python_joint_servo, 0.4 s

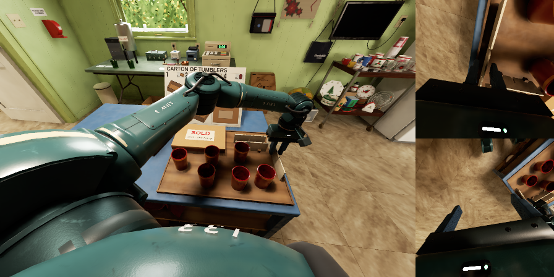R joints 121 48 -79 105 -58 115 -114, 360 -209 357, 0 0 -100, 0 100 0, 110. L joints 92 7 -106 58 -80 78 -100, 567 37 52, 0 -1 -100, -51 86 -1, 26. Torso joints 336. Base. Head 35 42. Camera 98 48 470, 61 42 -67, 57 -82 0
right.servo_j([2.111, 0.842, -1.384, 1.840, -1.021, 2.011, -1.982])
right.gripper.move(0.110)
left.servo_j([1.612, 0.130, -1.844, 1.016, -1.390, 1.357, -1.748])
left.gripper.move(0.026)
torso.move(0.336)
base.move(0.000, 0.000, 0.000)
head.move(0.608, 0.740)

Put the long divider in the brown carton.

left.servo_j([1.610, 0.131, -1.845, 1.020, -1.391, 1.354, -1.747])
left.gripper.move(0.000)
